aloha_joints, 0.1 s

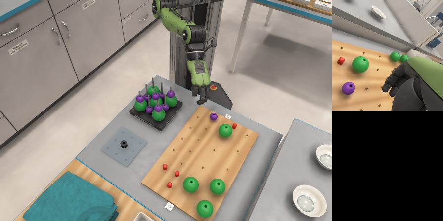R joints -4 13 110 -64 9, 482 -247 110, 9 -12 -99, 99 -9 10, 37, tips 15 21 124, 23 73 125, 6 73 125, -10 40 66. Torso joints 844. Base. Camera 1054 -571 843, -59 20 -79, 33 94 0
[-0.061, 0.219, 1.917, -1.125, 0.154, 0.39, 0.015, 0.021, 0.124, 0.023, 0.073, 0.125, 0.006, 0.073, 0.125, -0.010, 0.040, 0.066, 0.844, 0.000, 0.000, 0.000]

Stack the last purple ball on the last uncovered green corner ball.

[0.020, 0.109, 1.751, -1.029, -0.069, 0.39, 0.015, 0.021, 0.124, 0.023, 0.073, 0.125, 0.006, 0.074, 0.125, -0.010, 0.040, 0.066, 0.844, 0.000, 0.000, 0.000]
